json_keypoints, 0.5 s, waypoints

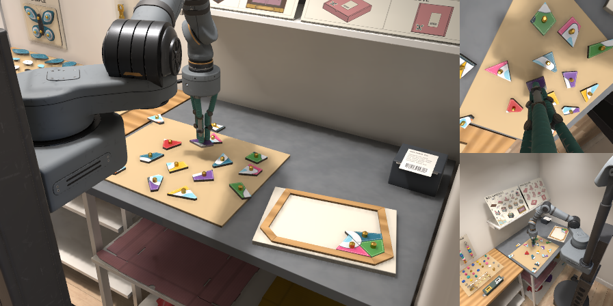R 552 46 75, 0 0 -100, -20 -98 0, 11. Base. Camera -350 -589 666, 74 45 -50, 52 -85 1
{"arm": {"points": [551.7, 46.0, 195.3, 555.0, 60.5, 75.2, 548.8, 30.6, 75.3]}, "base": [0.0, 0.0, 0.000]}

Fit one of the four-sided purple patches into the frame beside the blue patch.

{"arm": {"points": [535.2, -96.9, 204.5, 542.0, -89.3, 84.5, 527.4, -103.5, 84.5]}}
